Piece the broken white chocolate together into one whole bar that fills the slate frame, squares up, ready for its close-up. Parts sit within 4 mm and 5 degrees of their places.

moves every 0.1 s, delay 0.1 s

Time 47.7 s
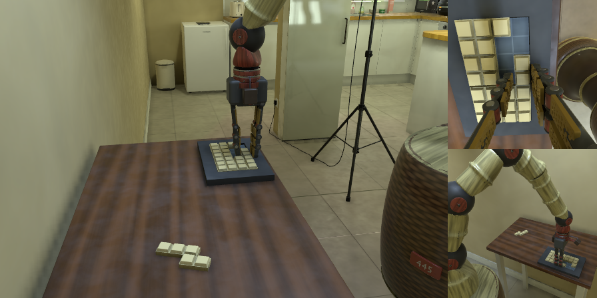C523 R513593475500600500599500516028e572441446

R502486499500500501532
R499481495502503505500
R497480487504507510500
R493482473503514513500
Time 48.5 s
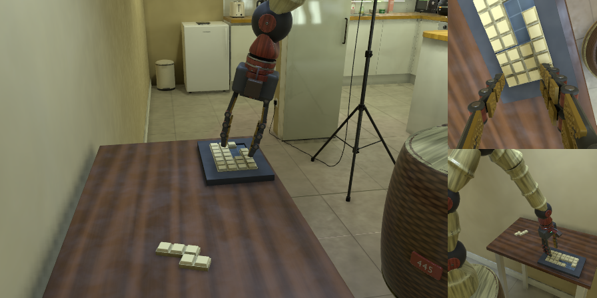C523 R506582453472596508592529474060e586431430

R484495446487529509500
R484497446486528507500
R485499446485528504500
R485500445484527503500
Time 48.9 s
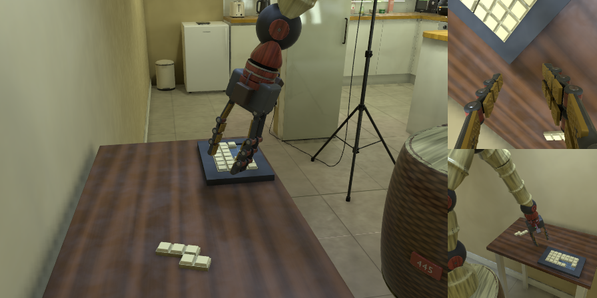C523 R499581429465594504568528432060e584431422

R485500445484527502500
R485500445484528500500
R485502444485528497500
R485505444487528492500
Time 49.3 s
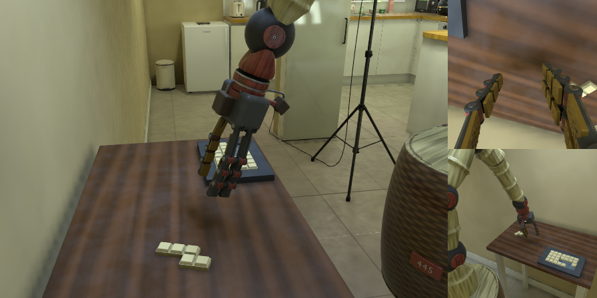C523 R493582406466594498533510406060e579433413

R486508445488528488500
R486509449492527485500
R489511455495525483500
R492511467499519483500
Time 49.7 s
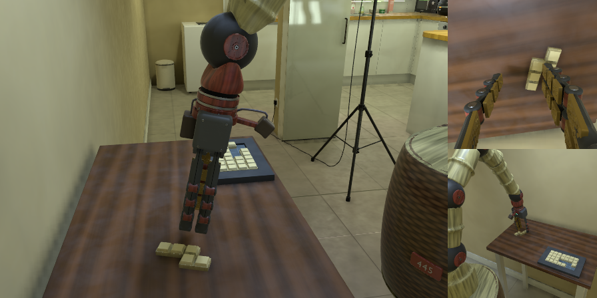C523 R487586384485599498492497400060e567441402

R496512480501512485500
R499509491501505491500
R501505498
R502501500499500500500
